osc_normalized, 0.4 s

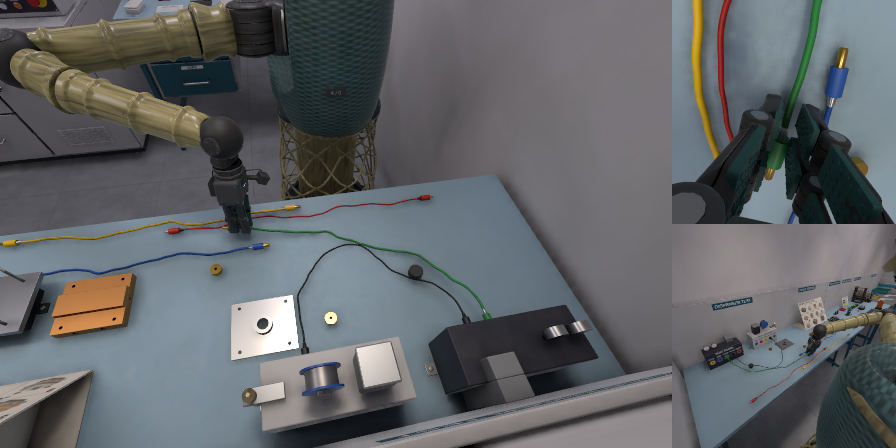R 546 -274 43, 25 -3 -97, 96 -9 26, 14. Base. Camera 1010 -97 692, -56 8 -82, 10 99 3

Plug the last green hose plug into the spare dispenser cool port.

[0.110, 0.103, 0.622, -0.073, -0.115, 0.309, 1.00, 0.000, 0.000, 0.000]
